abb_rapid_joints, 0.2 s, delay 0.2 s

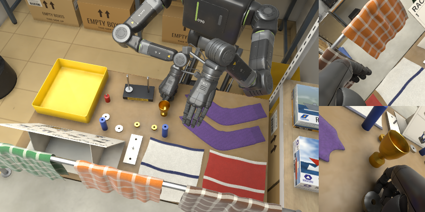R joints 64 24 -95 120 24 -97 101, 377 -33 -4, 0 -1 -100, 100 -9 0, 20, tips 17 22 106, 17 70 107, 7 44 74, -10 40 66, -21 39 59. L joints 82 18 -34 84 37 -111 32, 584 156 341, 0 0 -100, -100 0 0, 96, tips 15 12 123, 21 -106 124, 4 -106 125, -13 -107 122, -28 -104 102. Torso joints 292. Base. Camera 1099 304 1173, -47 -26 -84, -50 87 1
T_ROB_R: MoveAbsJ [64.5,24.2,-94.8,120.4,23.7,-97.2,100.5], vmax, fine, tool0;
T_ROB_R: g_MoveTo 19.7;
T_ROB_R: Set_thumb [17.0,22.4,106.3];
T_ROB_R: Set_index [17.2,70.4,107.0];
T_ROB_R: Set_middle [6.5,43.7,74.0];
T_ROB_R: Set_ring [-9.5,40.2,65.8];
T_ROB_R: Set_little [-21.2,39.3,59.4];
T_ROB_L: MoveAbsJ [82.0,17.7,-33.6,84.0,36.9,-111.4,31.8], vmax, fine, tool0;
T_ROB_L: g_MoveTo 96.0;
T_ROB_L: Set_thumb [15.1,12.0,123.1];
T_ROB_L: Set_index [21.1,-105.7,124.2];
T_ROB_L: Set_middle [4.0,-106.2,125.3];
T_ROB_L: Set_ring [-12.5,-106.9,121.5];
T_ROB_L: Set_little [-28.1,-104.4,102.2];
Set_torso [291.8];
Set_base [0.0,0.0,0.0];

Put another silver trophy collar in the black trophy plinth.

T_ROB_R: g_MoveTo 14.3;
T_ROB_R: Set_thumb [16.8,25.8,105.7];
T_ROB_R: Set_index [17.0,66.2,106.9];
T_ROB_R: Set_middle [6.5,43.7,71.0];
T_ROB_R: Set_ring [-9.5,40.2,62.8];
T_ROB_R: Set_little [-21.3,39.3,57.4];
